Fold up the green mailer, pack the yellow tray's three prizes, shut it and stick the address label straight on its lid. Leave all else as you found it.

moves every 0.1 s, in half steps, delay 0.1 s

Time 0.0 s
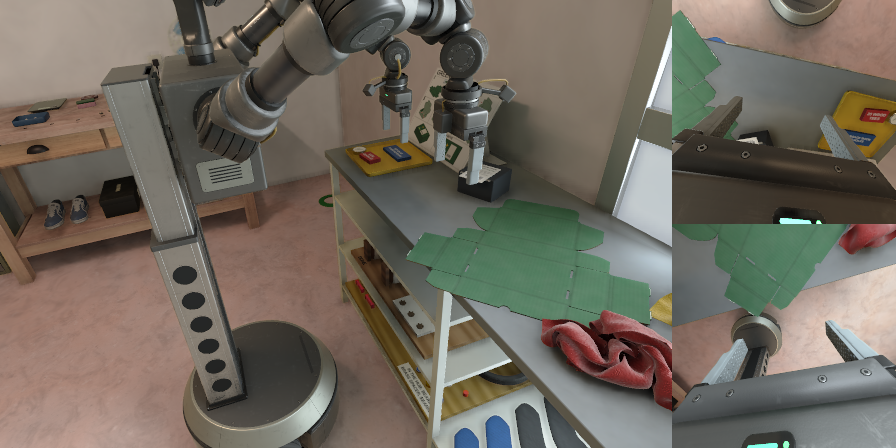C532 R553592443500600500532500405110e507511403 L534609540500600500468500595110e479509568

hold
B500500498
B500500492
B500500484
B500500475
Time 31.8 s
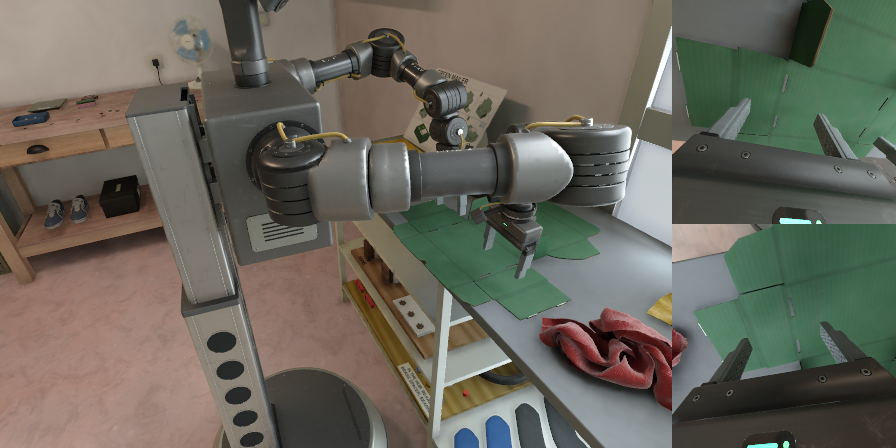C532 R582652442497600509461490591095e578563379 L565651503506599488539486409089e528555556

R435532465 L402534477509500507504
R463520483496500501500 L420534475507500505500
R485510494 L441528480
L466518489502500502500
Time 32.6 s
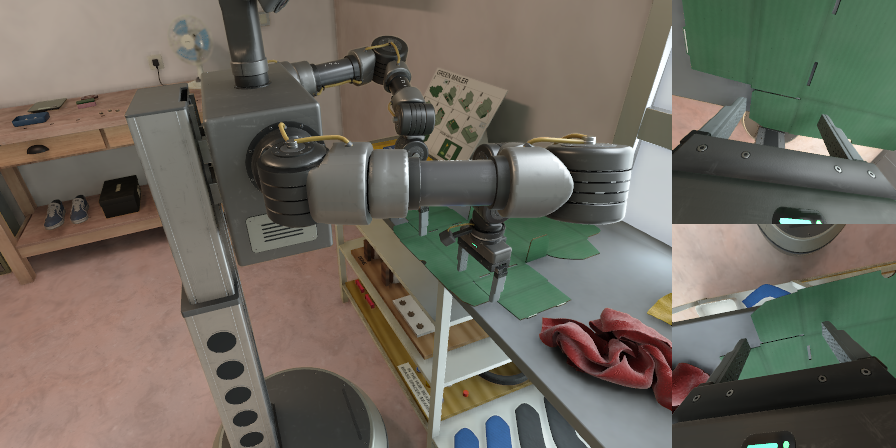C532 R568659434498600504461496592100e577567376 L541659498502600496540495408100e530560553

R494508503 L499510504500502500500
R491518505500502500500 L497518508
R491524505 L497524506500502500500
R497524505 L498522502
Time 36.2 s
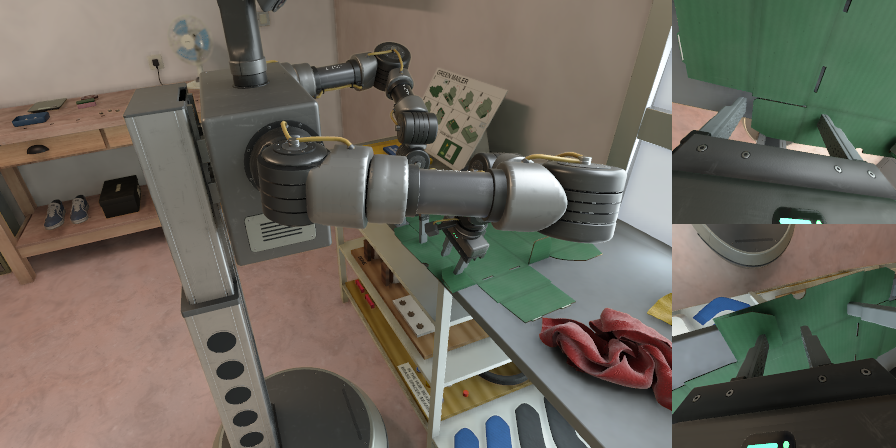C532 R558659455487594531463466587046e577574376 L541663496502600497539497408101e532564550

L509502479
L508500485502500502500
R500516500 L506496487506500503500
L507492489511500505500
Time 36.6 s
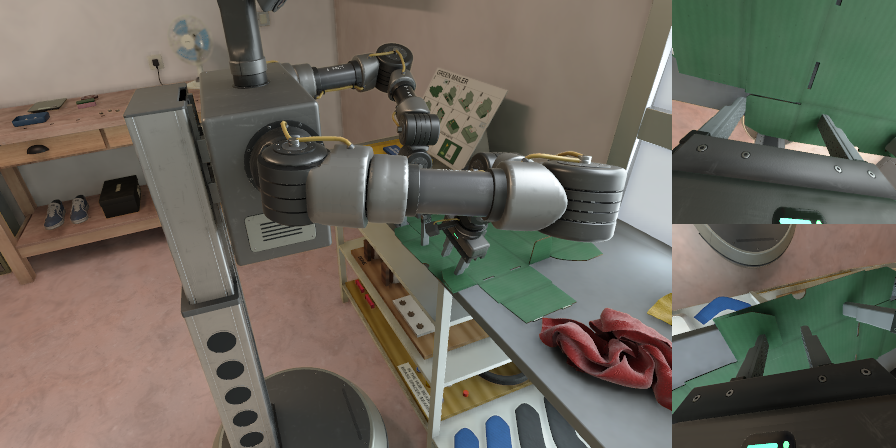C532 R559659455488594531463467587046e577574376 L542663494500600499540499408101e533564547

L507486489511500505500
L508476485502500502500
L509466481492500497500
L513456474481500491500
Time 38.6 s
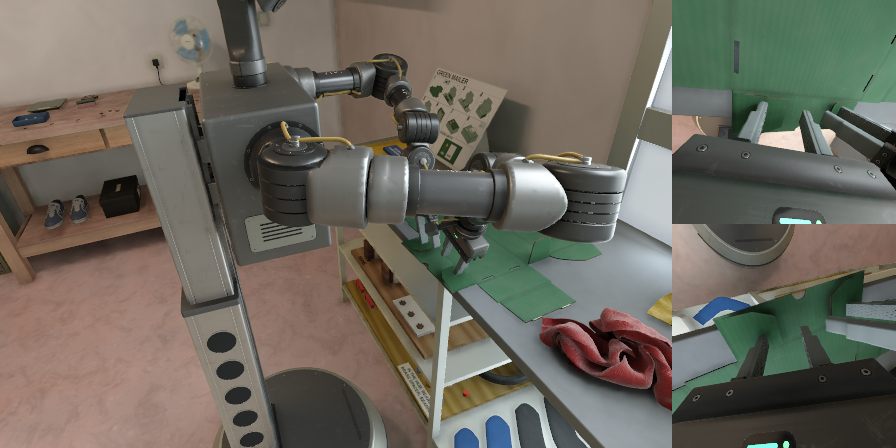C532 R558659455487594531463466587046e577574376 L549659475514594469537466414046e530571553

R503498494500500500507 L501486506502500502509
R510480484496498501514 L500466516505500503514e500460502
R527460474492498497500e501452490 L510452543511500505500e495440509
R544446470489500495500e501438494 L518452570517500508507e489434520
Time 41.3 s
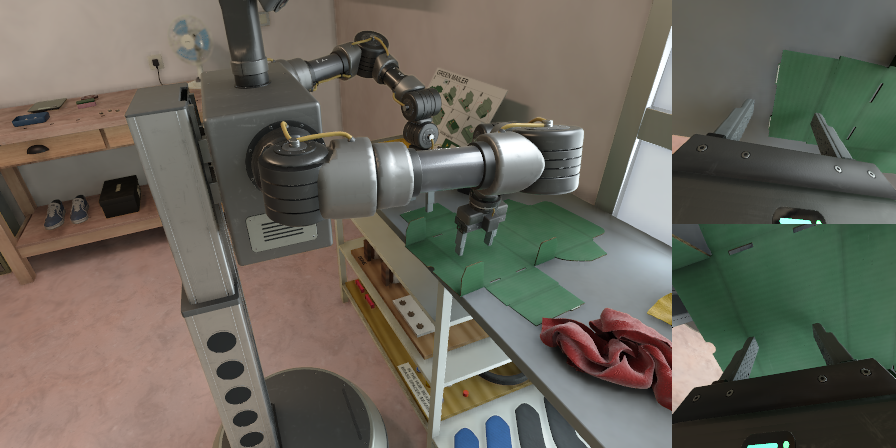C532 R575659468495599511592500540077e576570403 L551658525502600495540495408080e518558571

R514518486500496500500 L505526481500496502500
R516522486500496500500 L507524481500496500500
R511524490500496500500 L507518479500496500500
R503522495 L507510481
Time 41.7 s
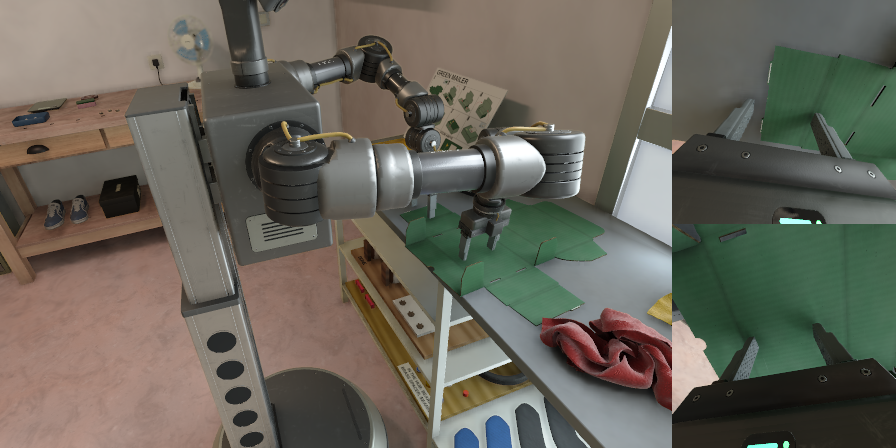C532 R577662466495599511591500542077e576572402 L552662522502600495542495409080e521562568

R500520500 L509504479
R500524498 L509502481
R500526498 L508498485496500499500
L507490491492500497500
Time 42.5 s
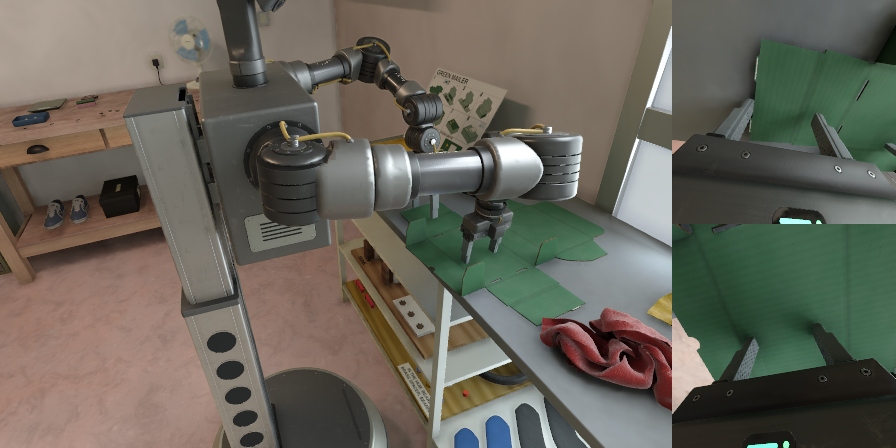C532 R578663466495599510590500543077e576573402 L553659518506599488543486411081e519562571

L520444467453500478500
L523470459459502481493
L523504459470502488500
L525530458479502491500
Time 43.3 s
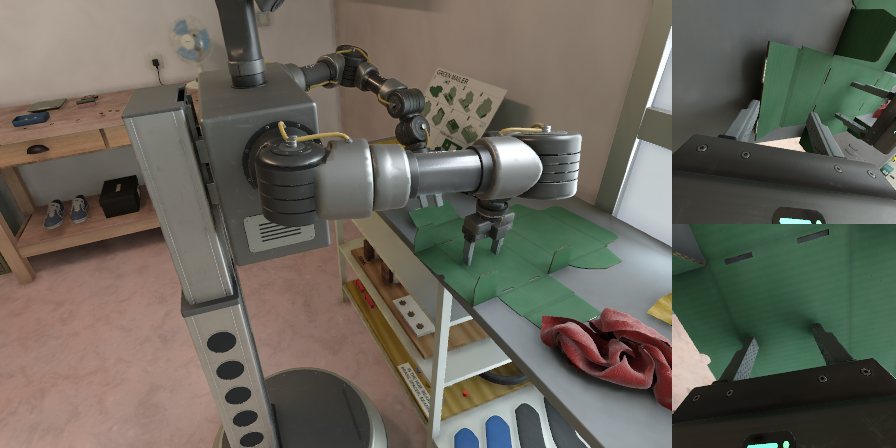C532 R579663464496600508590500543077e576572402 L557653510521587456538451421066e505568584

hold
R498506498
R498506500 L500498502
R498504500
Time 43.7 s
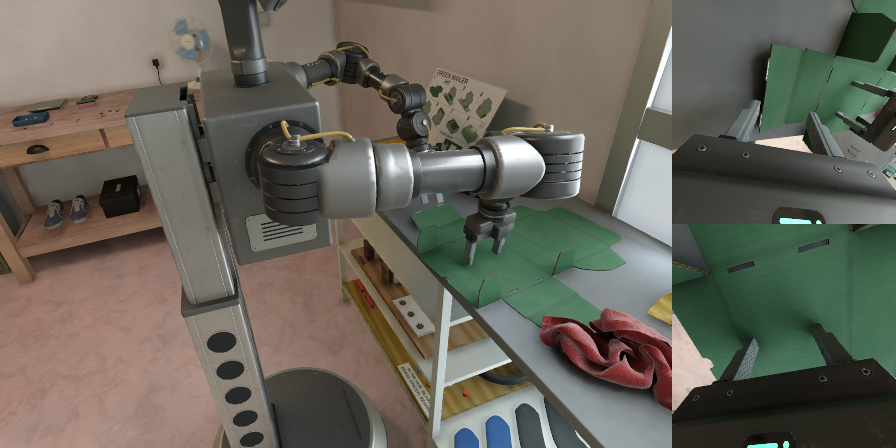C532 R580663464496600508590500543077e576572402 L557650512520589458538454420065e505566585

R498502500
R500500500
R500498498 L500504500498500500500
R501490496 L500510500496498499500
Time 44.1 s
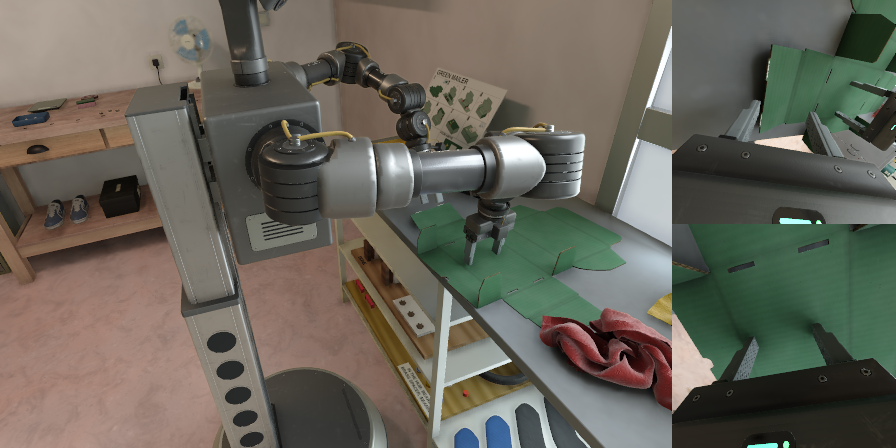C532 R580663464496600508590500543077e576572402 L557649512520588458538453420065e505566585

R506486487 L500520500494498497504
R516488472502500502500 L500526500491498495500
R523500459505500503500 L498530498491498495505
R523510461 L501524496491498495500
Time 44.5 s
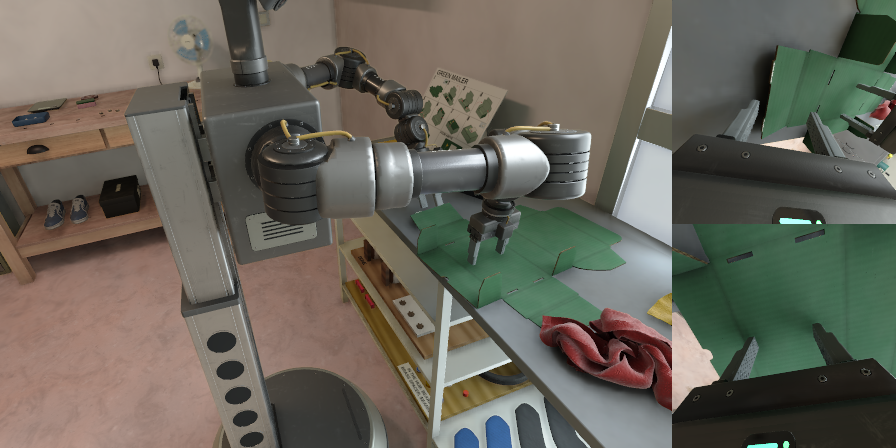C532 R582661460495599509590501543077e577571399 L557653513523586454538449423070e503569586

R515518474504498501500 L505516491489500495500
R507520489 L505510489489500495500
R501520496 L507506489489500493500
R498524498 L508500483489500495500
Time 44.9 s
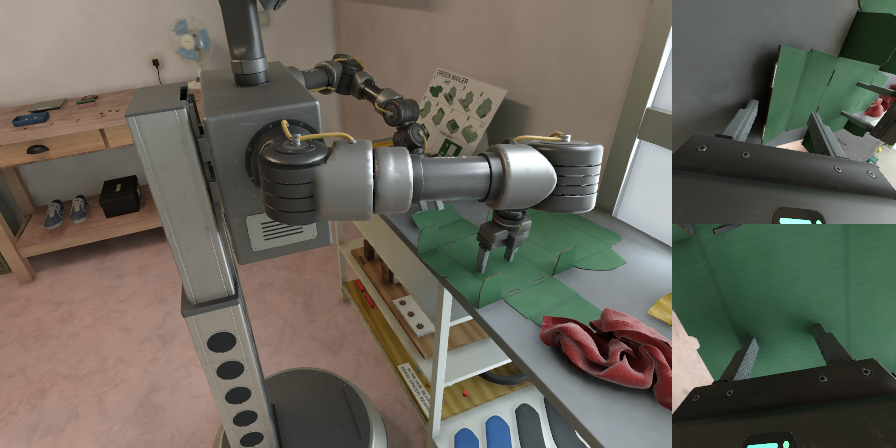C532 R584663456494599512590500544076e578572392 L558656511525582449536443427070e500574588

R498526498 L511492480492500497500
L513480478
L515476476498500498500
R498526498 L518486469
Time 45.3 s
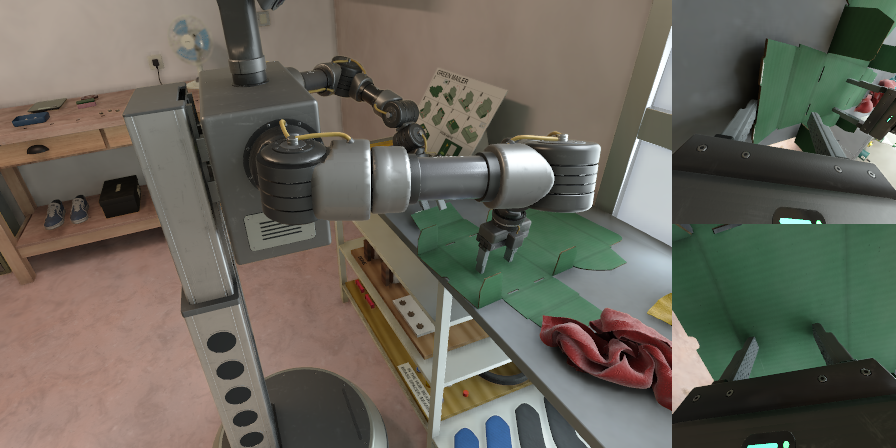C532 R584663456495599511590500544076e578572392 L559654507527579445535439429070e500576587

L521502463500500500500
L523514461505500503500
L521516465509500505500
L518508471511500507500e543484464
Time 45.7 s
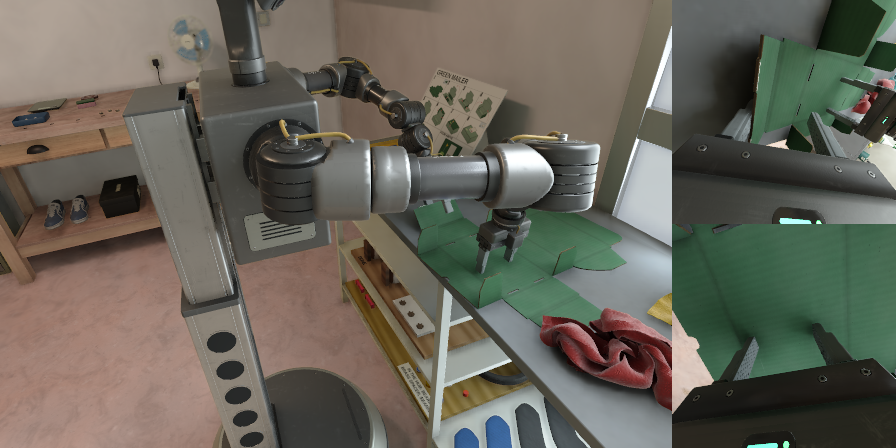C532 R584663456495599511590500544076e578572392 L562654500527580446535440428070e505576583

L515494478515500504495
L513476480518500498500
L515460474523498491495
L521448459530498484500
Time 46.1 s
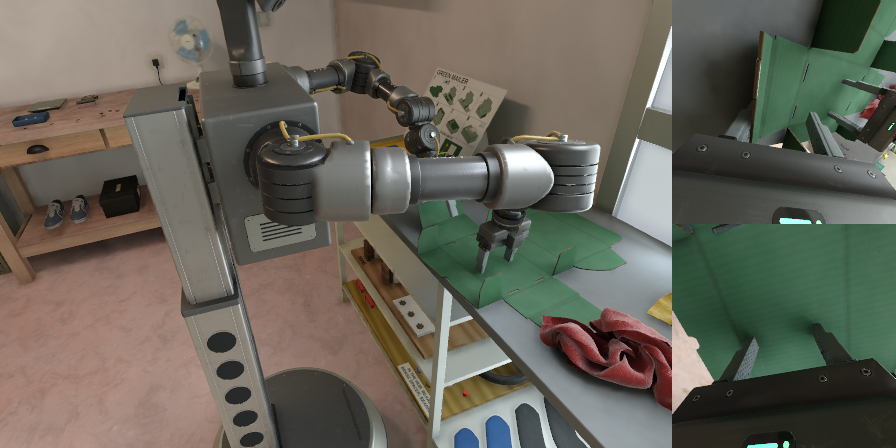C532 R584663456495599511590500544076e578572392 L564652497526586455536449422061e513572577

L528448442534498481495
L537456428534496481500
L532460439533496487474
L511450492527494502500e530420423
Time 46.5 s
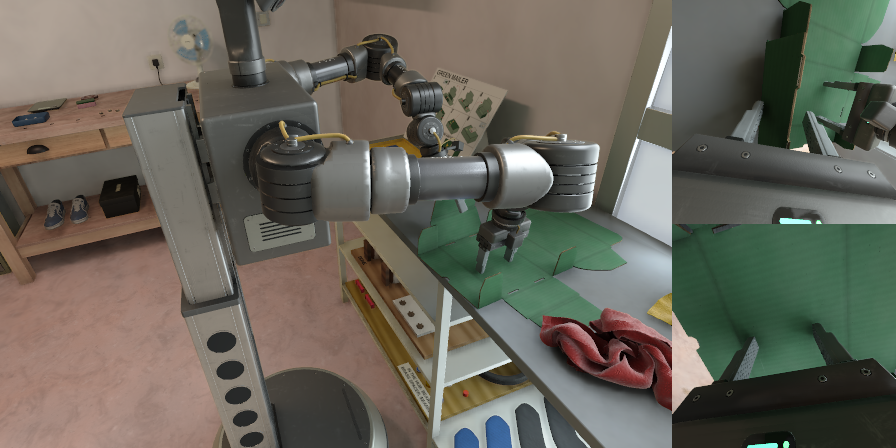C532 R584663456495599511590500544076e578572393 L569641486538590477533464413049e526559561

L474442534521492517471
L426456536514492526500
L395486500510496531492
L395512454510498529500
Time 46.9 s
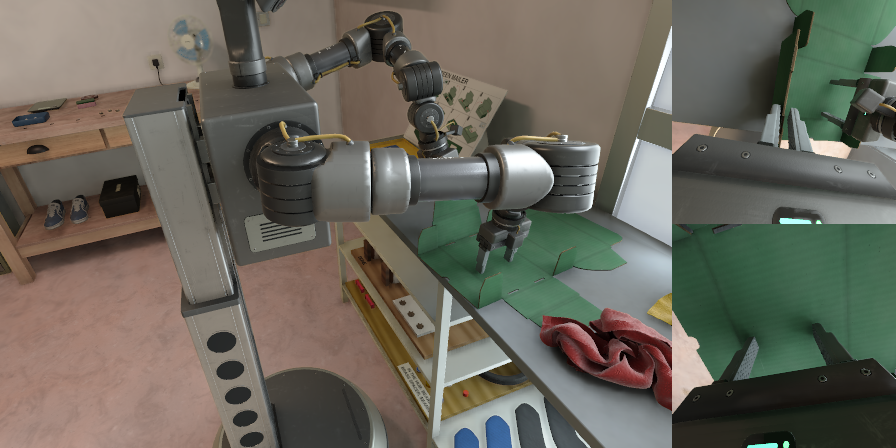C532 R584663456495599511590500544076e578573392 L560632489528595491540479411007e529545551

L404530422512498527494
L413544411511498523500
L423562414509500521500e539538386
L445584435504500516500e530560413
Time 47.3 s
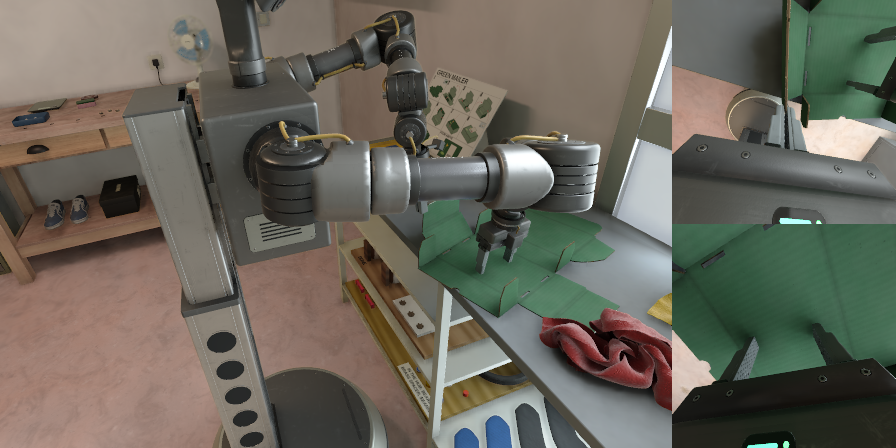C532 R584663455495599511589500545077e578572392 L542637476513599500544494411003e534543535

L468592458502502512500e520568441
L485588476499502508500
L492566485499504504500
L492550489
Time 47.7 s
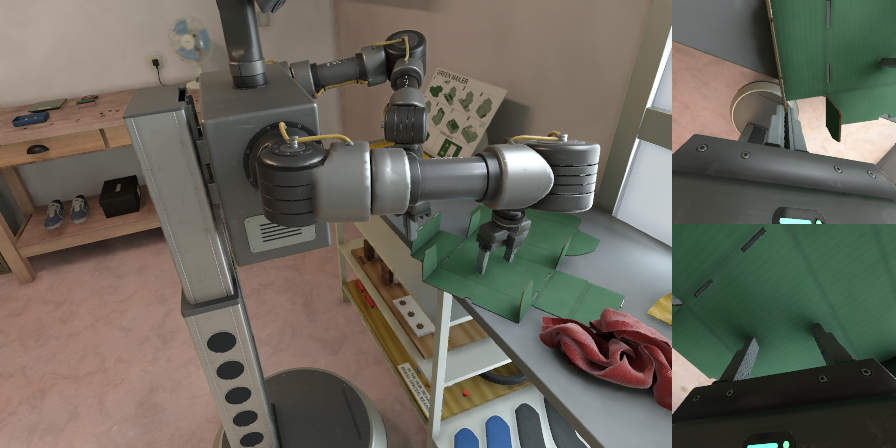C532 R584663455495599510589500546076e578572392 L536650470508600505546501411003e539553520

hold
R508506499498500502500 L508504501498500502500
hold
R506506501
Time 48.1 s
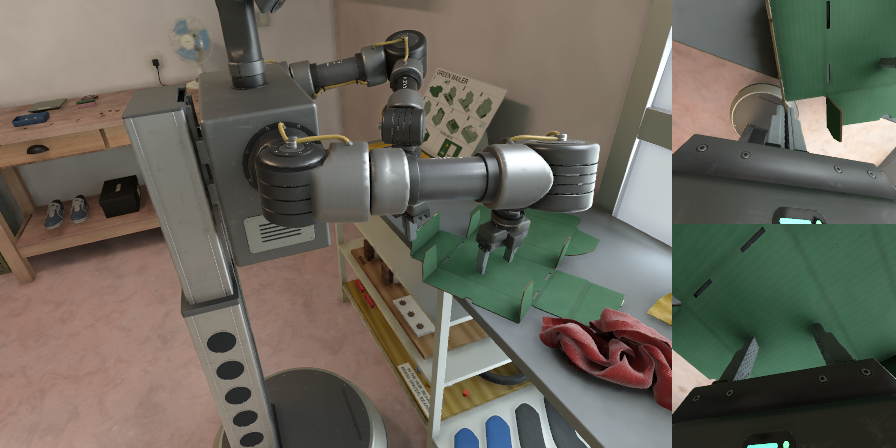C532 R585663455496599510589499546077e578572392 L537649470510599506546501411003e539553518

hold
hold
L500504498500490500500e500492488
L502502498500478500500e498476482
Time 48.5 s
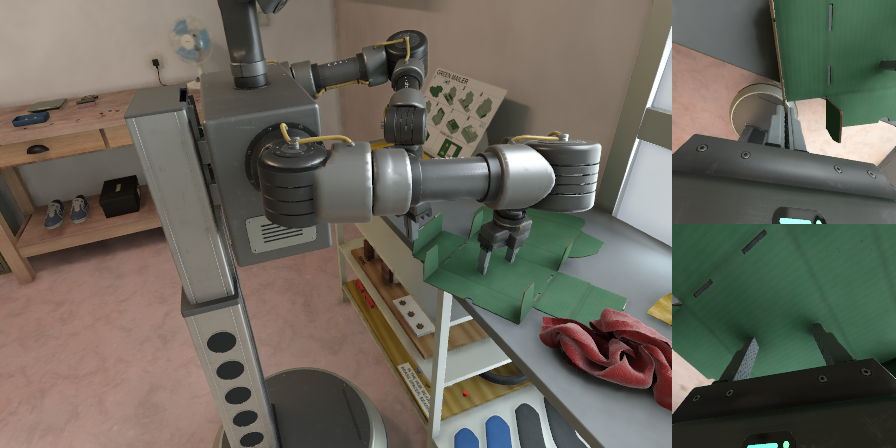C532 R585663455495599509589500546077e578572393 L537650470510599506547501412003e539553519

L504502497500466500500
R500502502 L502500498500462500500
R500492502 L504500497498462500500
R502482502 L504500499498468500500
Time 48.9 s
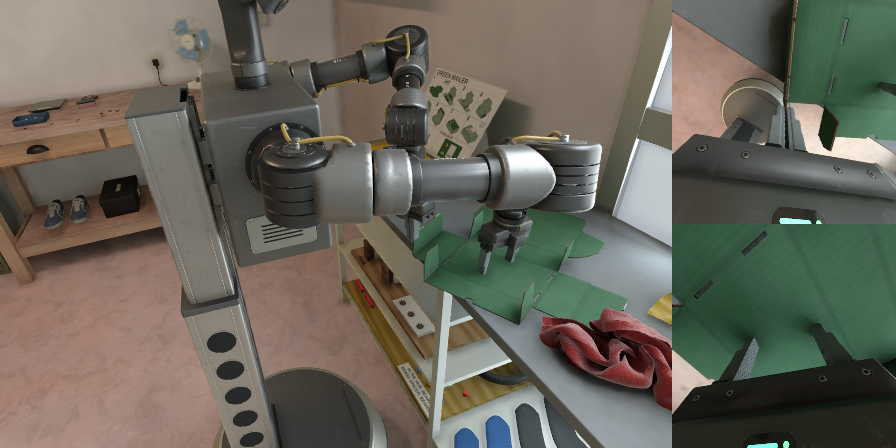C532 R585663455495599510589500546077e578572393 L537649470508599509566502425002e539550516

R510470499502502500500 L513498506498478500500
R520470497502504500500 L524494515500490500500
R531480502 L536492527500502500500
R538496509500504502500 L544492540500512500500e495486535
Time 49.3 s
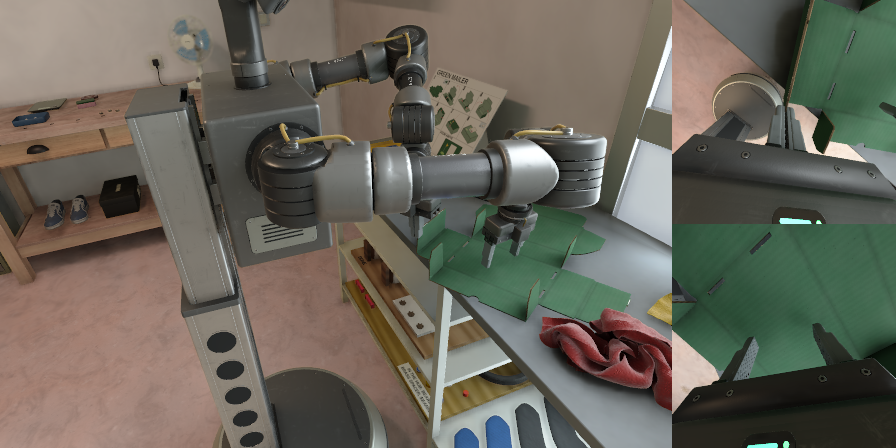C532 R588657454495599511590499544077e578569391 L541648471507599509575501434002e539550517

R535504521500504502500 L546492556500516500500e491482552
R528504530500506500500 L542492569500518500500
R515504536 L530496575500518500500
R503500540500504500500 L521498578500518500500
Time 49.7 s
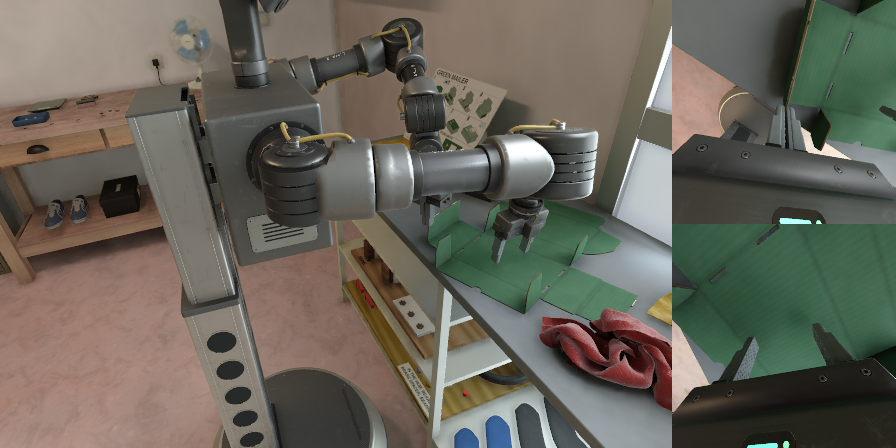C532 R594657459495599511591500541077e577569396 L549647483508599508567501426002e537547527

R492502542500504500500 L511500577500518500500
R483502539500506500500 L504502574500518500500
R477502536 L498502571502518500500
R470502534502504500500 L493500568502518502500
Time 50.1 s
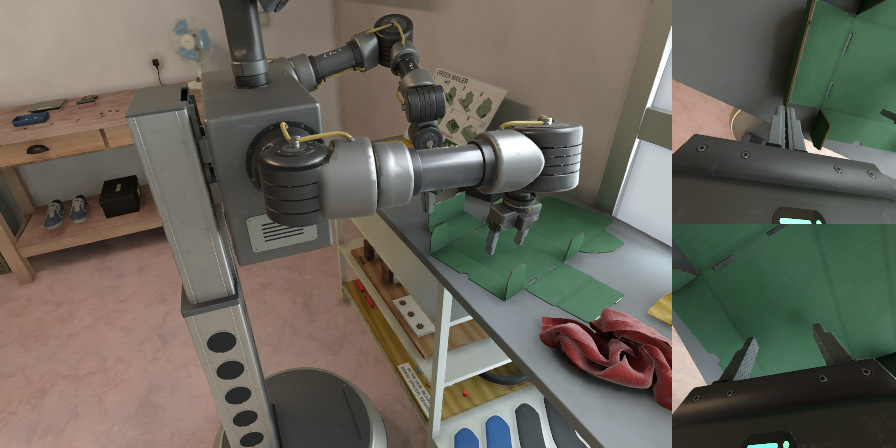C532 R592658467495599511592500538077e576570404 L551647498509599507557500418002e533546542

R466502529502506500500 L489500564500518502500
R459504526 L486502560500518500500
R457502522500504500500 L486502556500518500500
R456502518500504500500 L487500550500520500500
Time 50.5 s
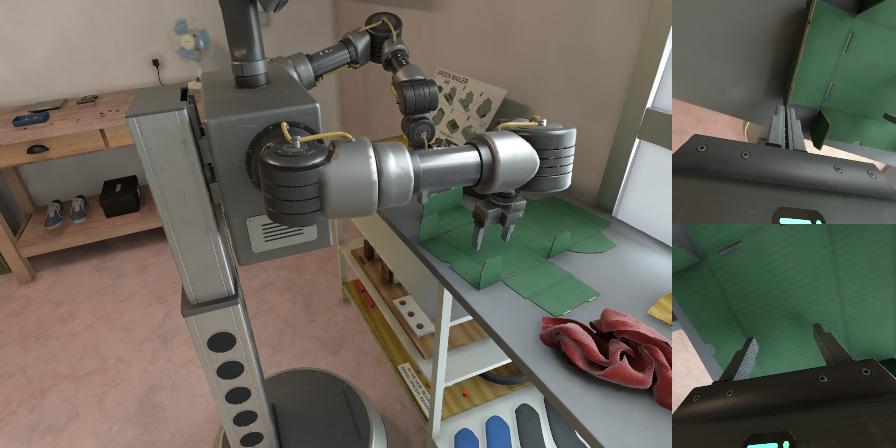C532 R585658472496599512593500536077e575571407 L549647510510599506545500411002e527546554

R461502511500506500500 L488500542502516502500
R468502504 L490502530502512502500
R482502500500502502500e500498500 L494502515
L499500504500504500500
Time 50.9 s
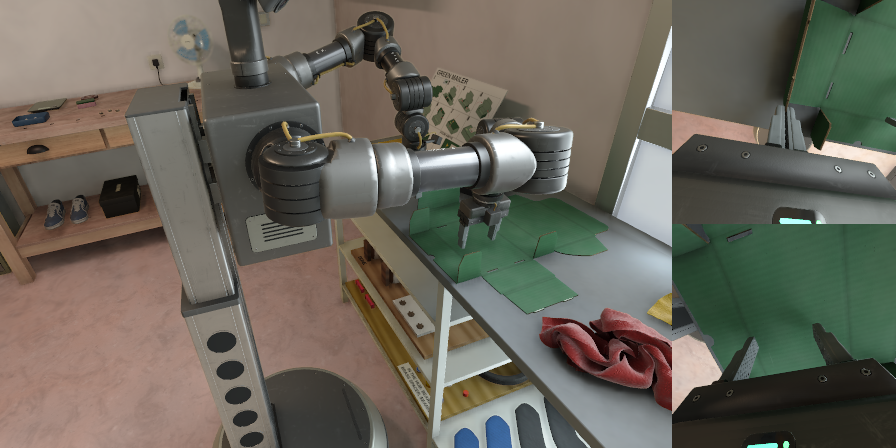C532 R578658474496599512594500533077e575573408 L547647518510599505536501407002e522545562

L500500500
hold
hold
R504504501
R508510503500498498500 L500500500500500500512
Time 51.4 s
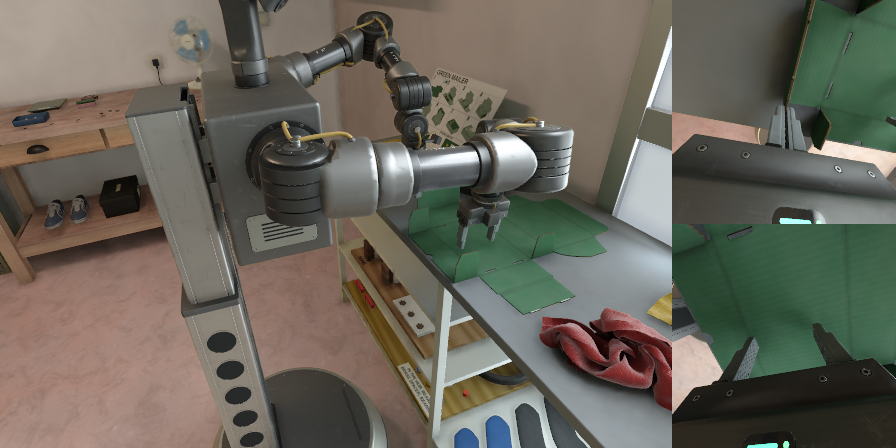C532 R578659474495599512594500533077e575572408 L547647518510599505535501406002e522545563

R511518505500496498500
R511522505500496498500
R506524503
R502522502
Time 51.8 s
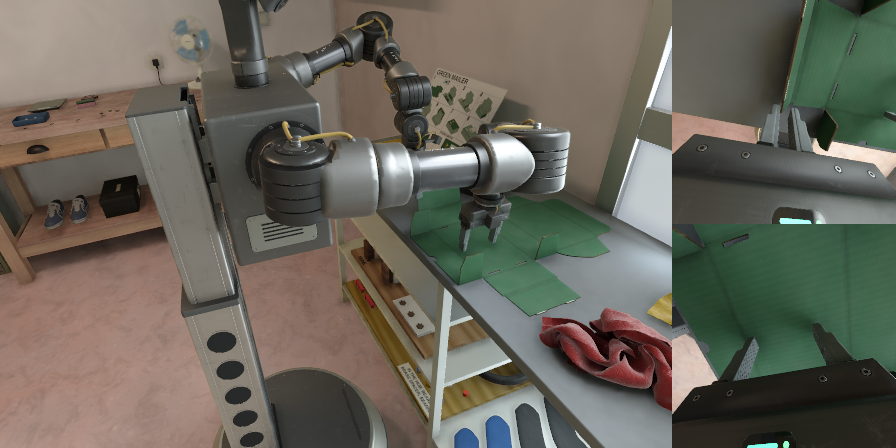C532 R580661475496599512594500535077e575574410 L547647518510599505535501406014e522545563

R500518500
R500522500 L498500498
R500524500 L489500495
R500524500500500500500 L476498489500500502497
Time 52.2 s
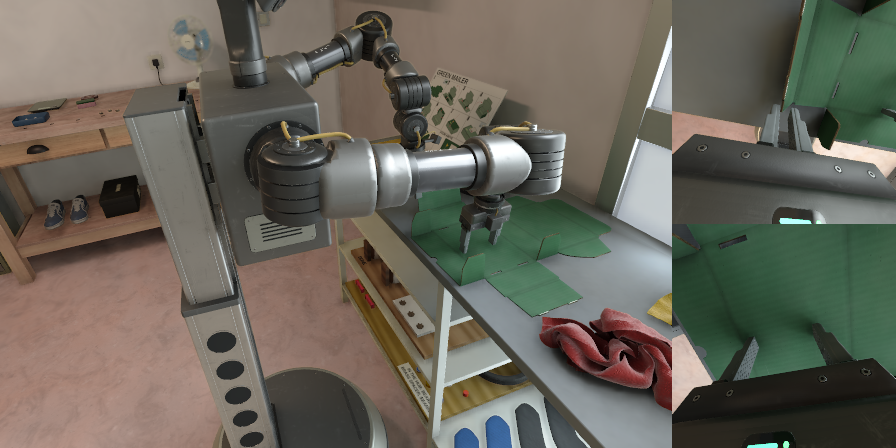C532 R580663475496599512594500535077e574575411 L546646518510599505535501406014e522545563

L460498473
L447500455498498502493
L442510433497498505500
L447520421497498506495
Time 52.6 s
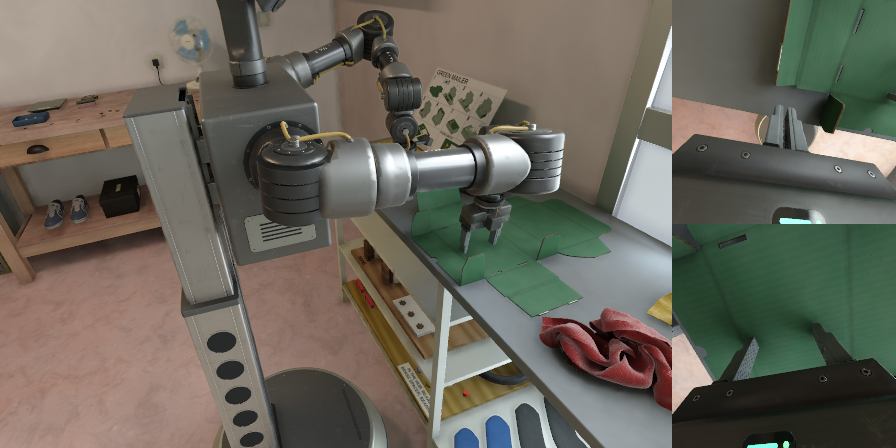C532 R580663475496599511594500535077e574575411 L539646513510599505535501406003e524545561

L465532420
L486540429499500504500
L505542449
L516536468
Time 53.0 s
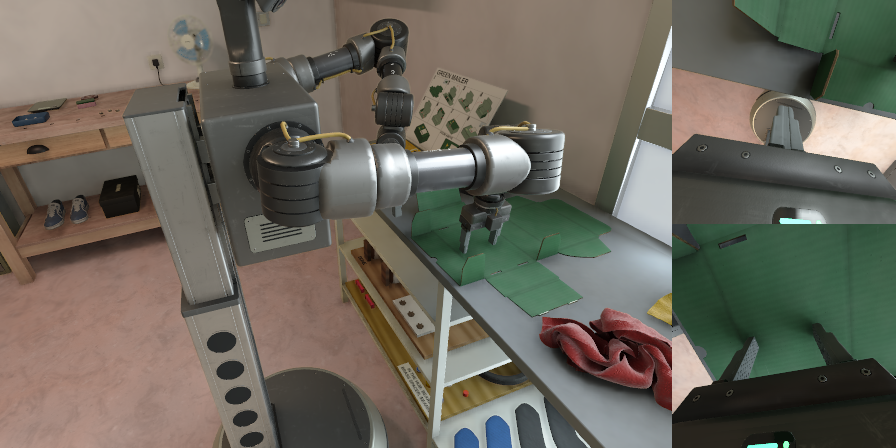C532 R580663475496599511594500535077e574575411 L531651497507600503536501407000e532550547

L514524486
hold
hold
hold
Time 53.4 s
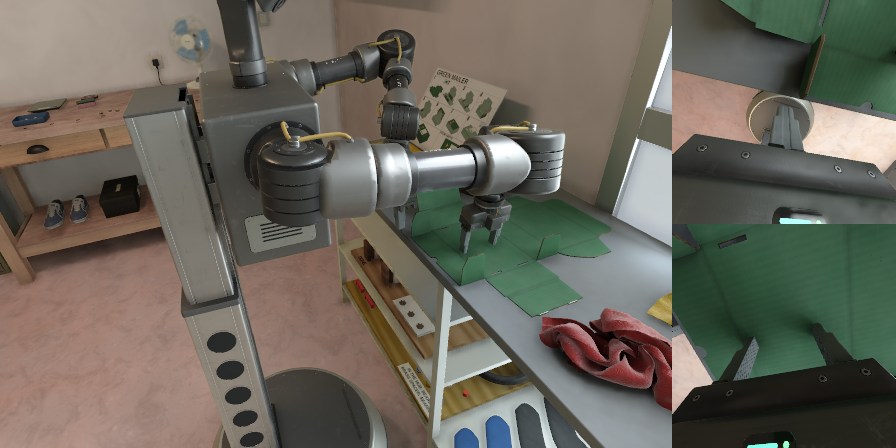C532 R580663475496599511594500535077e574575411 L532656493506600503536501407000e534555542

hold
hold
L506502503
hold
hold
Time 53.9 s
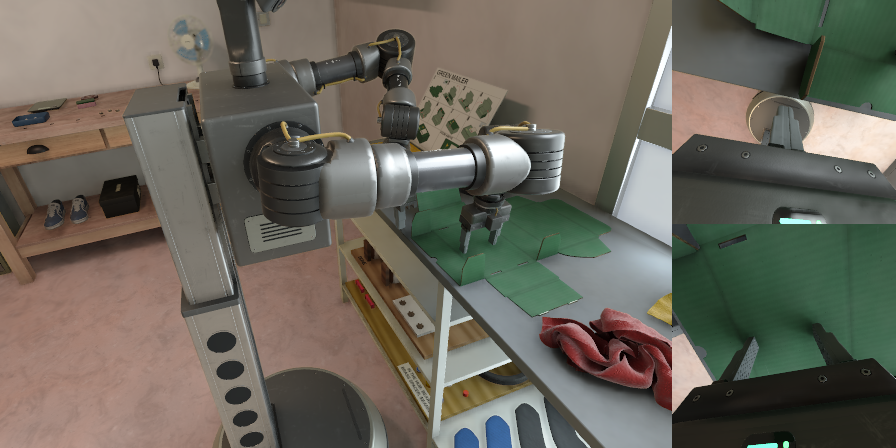C532 R580663475496599511594500535077e574575411 L533656493506600503536500407000e534555543

hold
L510500499
L518498498500498500500
L525498494e501490494
L531496494500496500500e503488490
